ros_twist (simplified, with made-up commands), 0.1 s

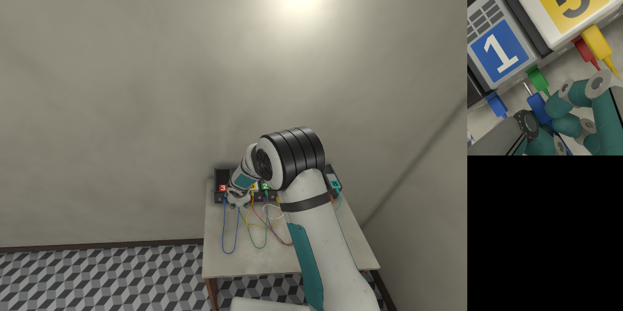R 608 239 87, 38 1 -93, -91 -18 -37, 21, tips 0 28 100, 13 -4 132, 9 10 132, -9 10 132, -12 -4 132. Base. Camera 25 198 922, 72 8 -69, 11 -99 0

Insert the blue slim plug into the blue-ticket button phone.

twist: {linear: {x: 0.022, y: 0.006, z: 0.005}, angular: {x: 0.00, y: 0.00, z: 0.00}}
gripper: {position: 0.006}
thumb: {thumb_x: 0.000, thumb_y: 0.000, thumb_z: 0.000}
index: {index_x: 0.000, index_y: 0.000, index_z: 0.000}
middle: {middle_x: 0.000, middle_y: 0.000, middle_z: 0.000}
ring: {ring_x: 0.000, ring_y: 0.000, ring_z: 0.000}
little: {little_x: 0.000, little_y: 0.000, little_z: 0.000}
cmd_vel: {linear: {x: 0.000, y: 0.000}, angular: {z: 0.00}}
